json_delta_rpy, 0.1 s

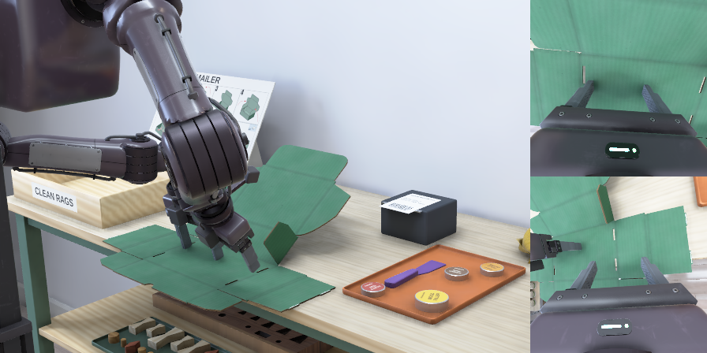R 329 -138 73, 55 22 -81, -2 -96 -27, 81. L 406 50 17, 24 -1 -97, -2 -100 0, 90. Base. Camera -669 -1228 631, 68 68 -27, 70 -71 -4

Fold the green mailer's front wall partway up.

{"right": {"position": {"x": -21.6, "y": 9.7, "z": -3.7}, "rotation": {"roll": -0.1, "pitch": -2.3, "yaw": -0.6}, "grip": 0.78}, "left": {"position": {"x": -0.3, "y": 0.4, "z": 0.1}}}
